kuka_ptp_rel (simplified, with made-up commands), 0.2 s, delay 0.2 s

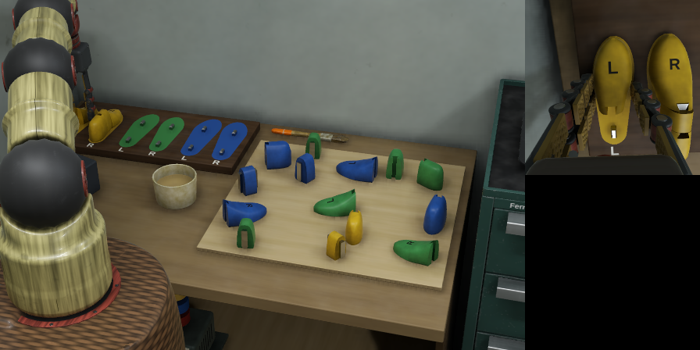R joints -26 70 8 35 -2 63 28, 807 367 832, 7 0 -100, -2 -100 0, 44. Torso joints 225. Base. Camera -886 -600 1822, 81 24 -53, 27 -96 -2

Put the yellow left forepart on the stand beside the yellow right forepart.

PTP_REL {A1 0.02, A2 -0.20, A3 0.11, A4 0.18, A5 0.00, A6 -0.10, A7 -0.01}
GRIP(55.2)
